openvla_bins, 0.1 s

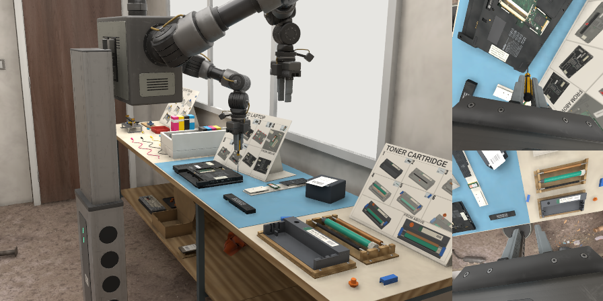R 194 -175 1617, 0 97 24, 48 21 -85, 30. L 54 -14 2152, 0 97 24, 70 -17 69, 14. Base. Camera 1457, 0 -97 -24

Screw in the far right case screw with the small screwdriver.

128 128 128 128 128 128 69 128 128 129 127 85 117 0 128 128 128
